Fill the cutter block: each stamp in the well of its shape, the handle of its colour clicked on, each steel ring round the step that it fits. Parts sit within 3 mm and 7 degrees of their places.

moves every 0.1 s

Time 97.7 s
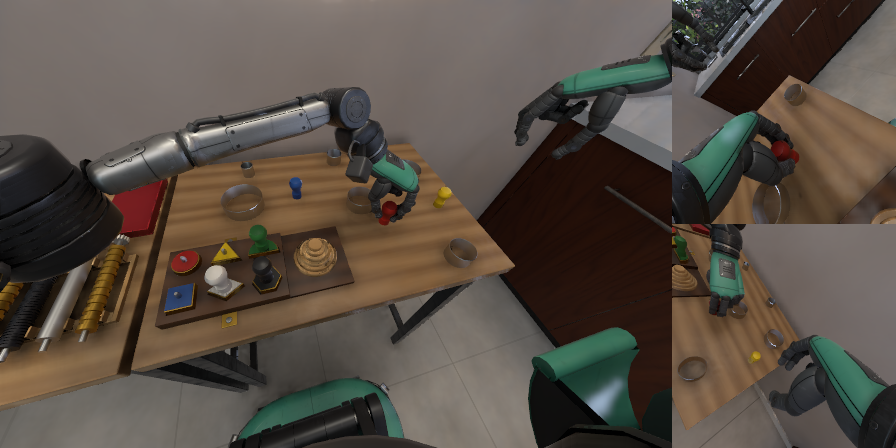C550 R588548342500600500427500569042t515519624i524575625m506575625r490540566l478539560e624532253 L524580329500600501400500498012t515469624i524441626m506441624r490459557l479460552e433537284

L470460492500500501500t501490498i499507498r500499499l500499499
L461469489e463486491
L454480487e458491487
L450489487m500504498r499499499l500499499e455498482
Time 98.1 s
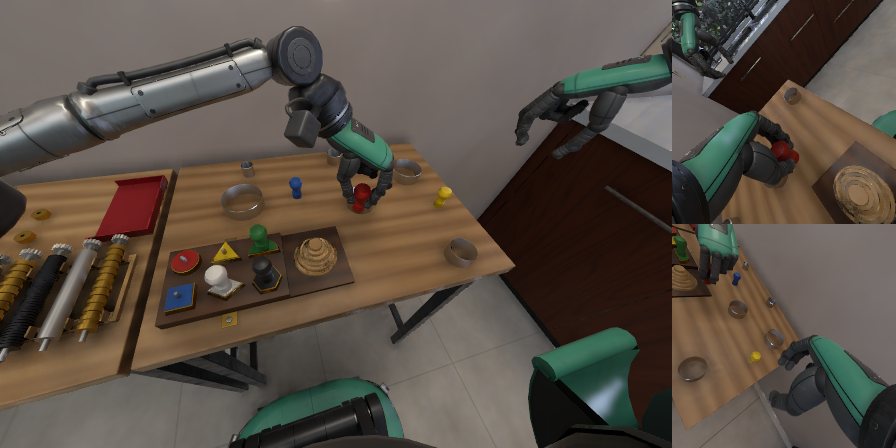C550 R588548342500600500427500569042t515519624i524575625m506575625r490540566l478539560e624532253 L507568324499600501400499497012t515468624i524441626m506441624r490458557l478459551e418531280

L449495486e456502479
L448499486e458504476
L448500486e460505473
L448500486e463504471
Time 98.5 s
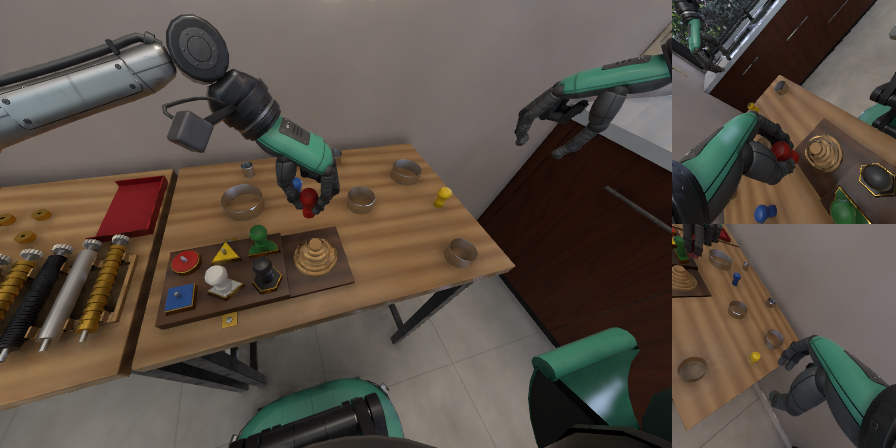C550 R588548342500600500427500569042t515519624i524575625m506575625r490540566l478539560e624532252 L485567317499600501400499497012t515468624i524442626m506441624r490457556l478458551e400532269

L448501486e465504469
L448501486e468504467
L449501486e471503466
L448501486e474502464
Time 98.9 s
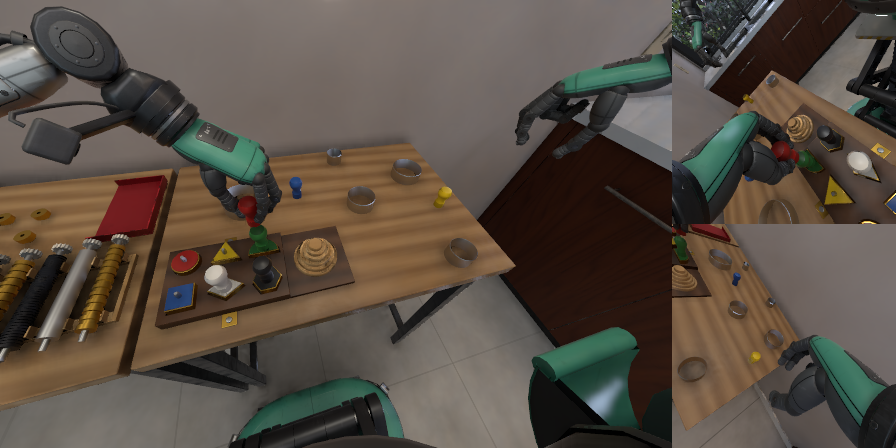C550 R588547341500600500427500569042t515519624i524575625m506575625r490540566l478539560e624532252 L463567311499600501400499497012t515468624i524442626m506441624r490457556l478458551e386534255

L448502486e477503464
L448504486500500500500e480502463
L449509486e482503462
L453513487e486502466
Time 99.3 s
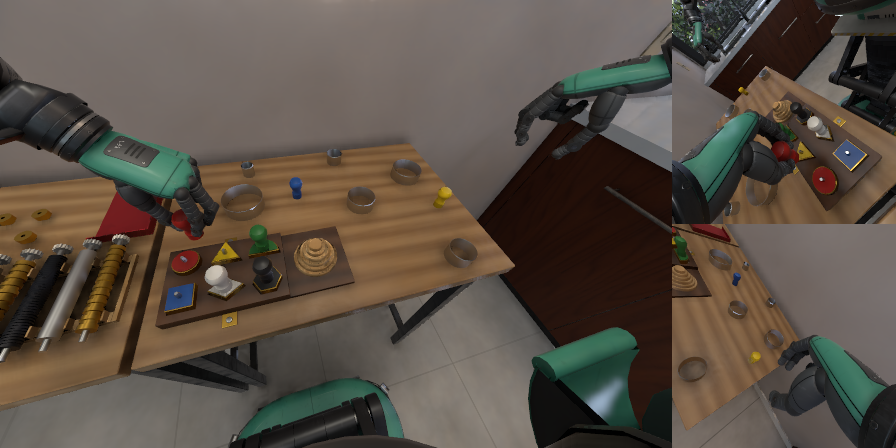C550 R588548342500600500427500569042t515519624i524575625m506575625r490540566l478539560e624532253 L441570304499600501400499497012t515468624i524442626m506441624r490457556l478458551e377535238

L465521490
L479525494
L491517498
hold
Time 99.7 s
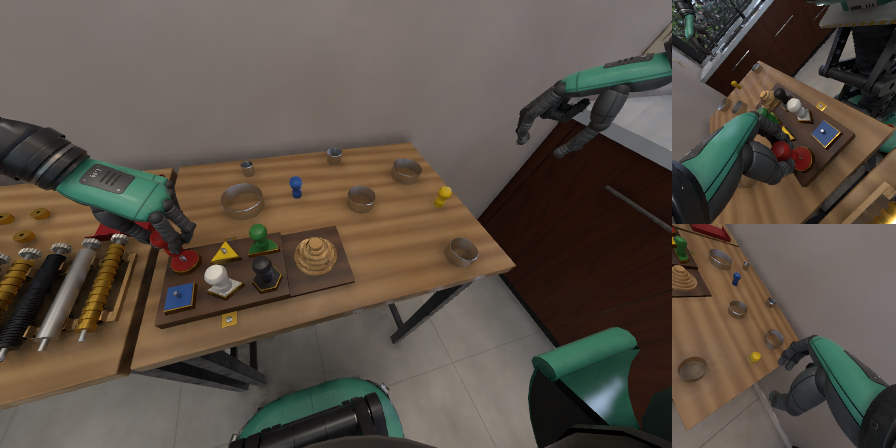C550 R588547341500600500427500569042t515519624i524575625m506575625r490540566l478539560e624532252 L433578302499600501400499497012t515468624i524442626m506441624r490457556l478458551e374537230

L500500500
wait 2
L501504499
L502509498499500500500
L502511499
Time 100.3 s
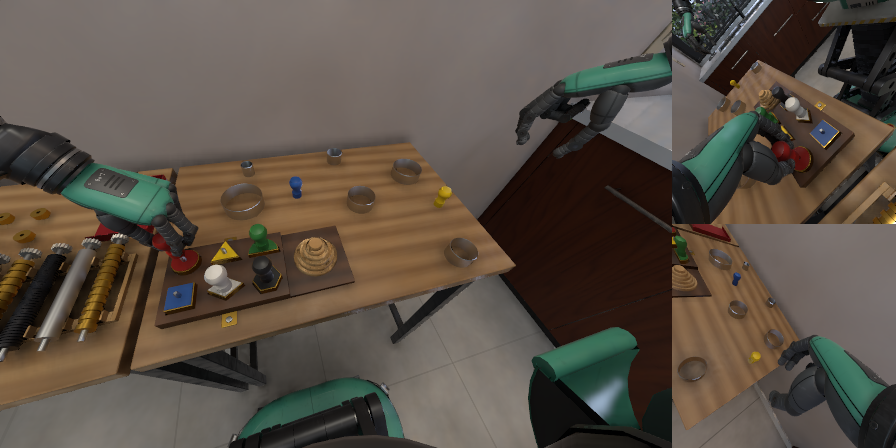C550 R588547341500600500427500569042t515519624i524575625m506575625r490540566l478539560e624532253 L433580301499600500400499497012t515468624i524442626m506441624r490457556l478458551e374537230

L501510500
L500509500
L500508500
L500505500
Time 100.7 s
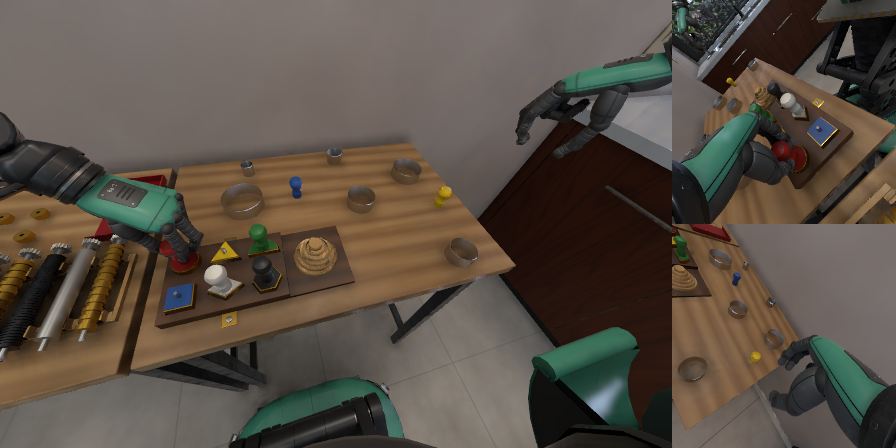C550 R588547341500600500427500569042t515519624i524575625m506575625r490540566l478539560e624532253 L434584301499600500400499498012t515468624i524442626m506441624r490457556l478458551e375539230

hold
hold
L500503499t503483494i498510496m500507497l501500501
L500505499t504476491i498513495m500510496
L499508499
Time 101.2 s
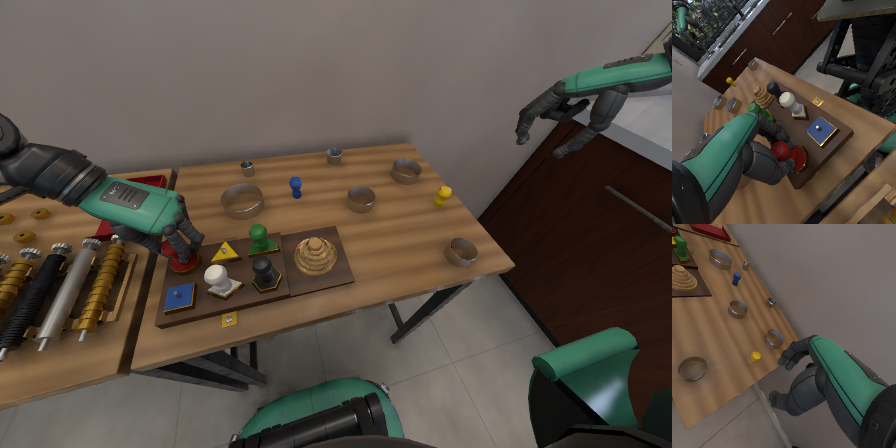C550 R588547341500600500427500569042t515519624i524575625m506575625r490540566l478539560e624532253 L434584301499600500400499497011t515468624i524442626m506441624r489457556l478458551e375539230

L499510500i497513495m500511495
L499512499
L499513499t503476491m499510496
L499513499
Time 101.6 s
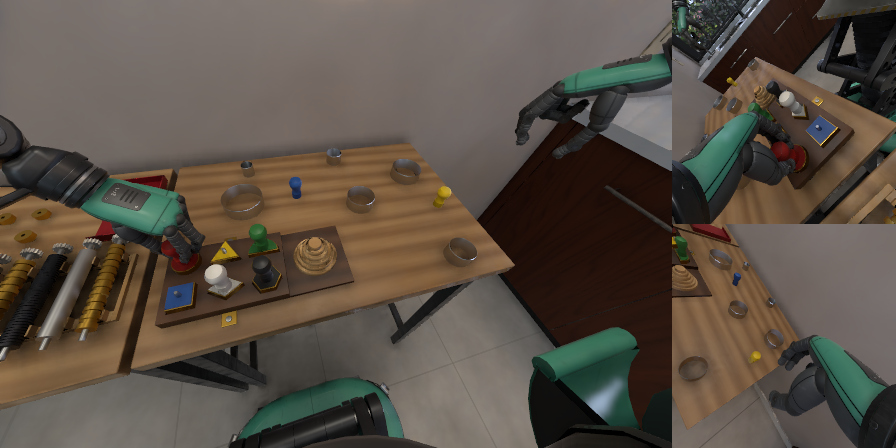C550 R588547342500600500427500569042t515519624i524575625m506575625r490540566l478539560e624532253 L433585302499600501400500497012t515469624i524443625m506441624r489457556l478458551e374539230

hold
L499513500
hold
L499512500
L499507500
L499501500
L499496500
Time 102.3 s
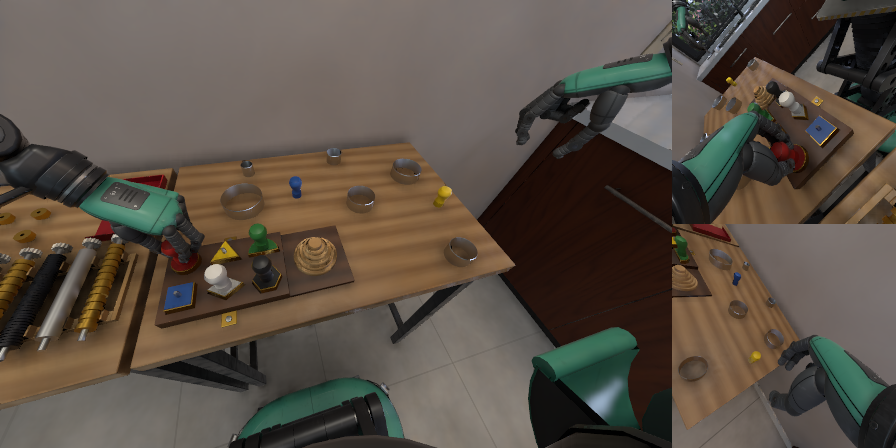C550 R588547341500600500427500569042t515519624i524575625m506575625r490540566l478539560e624532253 L433584301499600500400499497011t514468624i524442625m506441625r489457556l478458551e375539230

L500492499
L500493499
Lt502485495i498510496m500508496l500500499
L500499500t502486496m500507497
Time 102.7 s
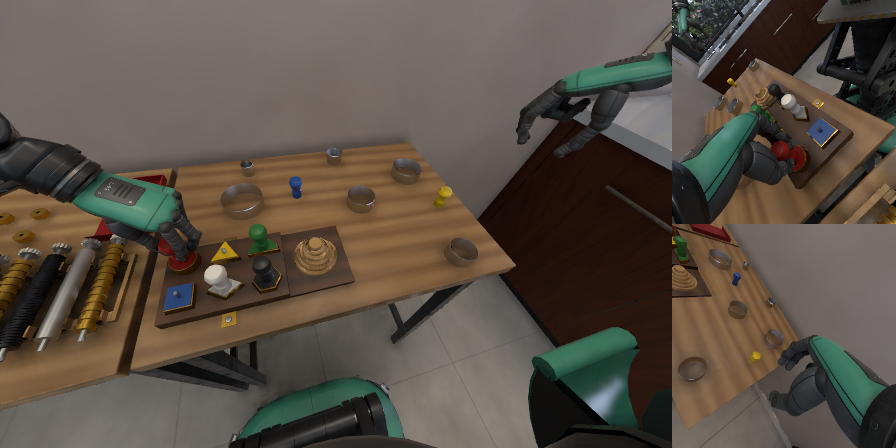C550 R588547341500600500427500569042t515519624i524575625m506575625r490540566l478539560e624532253 L433582301499600500400499498011t514467624i524442626m506441625r489457556l478458551e375539230

Li498509497
Lt502489497i499507498m500505498
L500502500t501496499i500502499m500502499
L500504500t500500499i500499500m500499500
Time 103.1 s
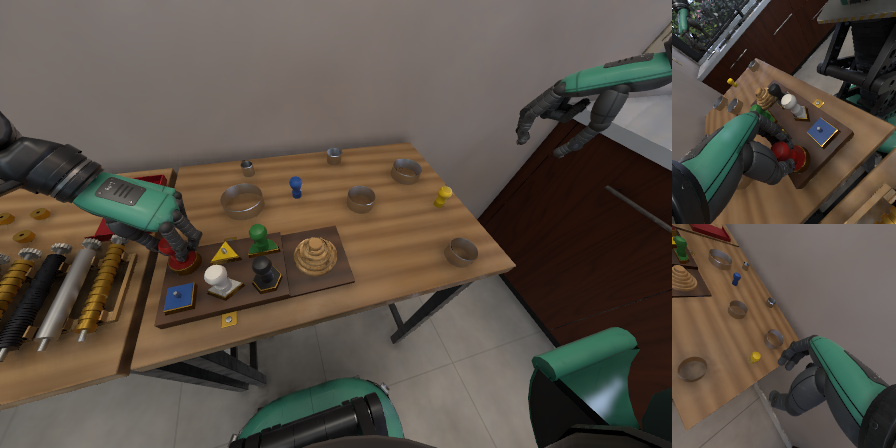C550 R588547341500600500427500569042t515519624i524575625m506575625r490540566l478539560e624532253 L434583301499600500400499498012t514468624i524442626m506441625r489457556l478458550e375539230

Lt500501500m500498500
Lt500501500i499498500m500498500
Lt500502500i500498500m500497500
Lt500505500i500493500m500494500r500501502l500500501
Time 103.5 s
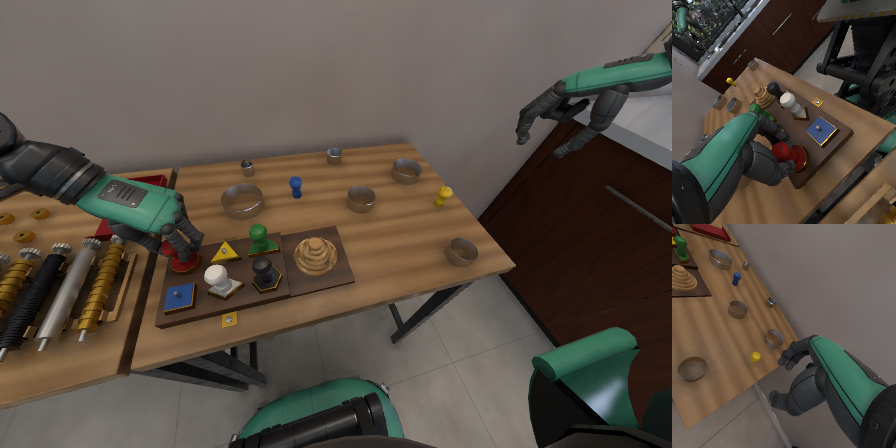C550 R588547341500600500427500569042t515519624i524575625m506575625r490540566l478539560e624532253 L434583301499600500400499498016t514470624i524440626m506438625r489457556l478458550e375539230

Lt501510500i500487500m500489500l500501503
Lt501510500i500487499m500489500r500502506l501503504
Lr500501504l501501504
Li500496500l501500502
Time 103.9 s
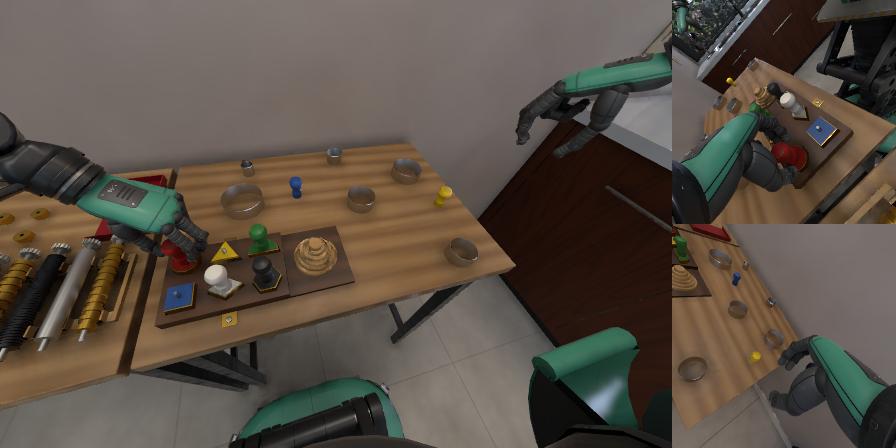C550 R588547341500600500427500569042t515519624i524575625m506575625r490540566l478539560e624532253 L434583301499600500400499498040t515481624i524426625m506426625r490459561l478460555e375539230

Lr500500502l500500502
R495504502 L500492500m501499500
R485514508 L500477499r500500502l500500502e500490501
R478526512 L496468498500498500500r500500502
